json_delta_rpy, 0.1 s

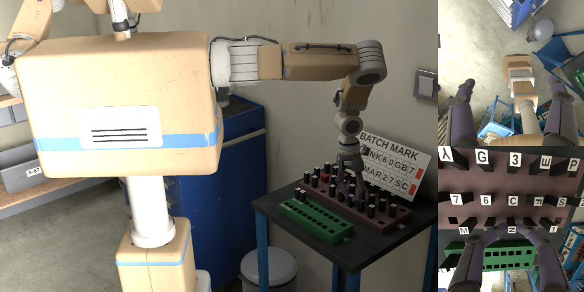R 202 -570 60, -8 -6 -100, -76 -64 10, 11, tips 0 -13 147, 0 14 147. L 398 99 388, 0 0 -100, 0 -100 0, 126, tips 0 75 146, 0 -74 147. Base. Camera -1059 -342 859, 89 11 -44, 9 -99 -8

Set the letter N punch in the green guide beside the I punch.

{"right": {"position": {"x": -0.1, "y": -0.4, "z": 0.8}, "grip": 0.00, "thumb": {"thumb_x": 0.0, "thumb_y": 10.0, "thumb_z": -7.7}, "index": {"index_x": 0.0, "index_y": -12.7, "index_z": -12.8}}}
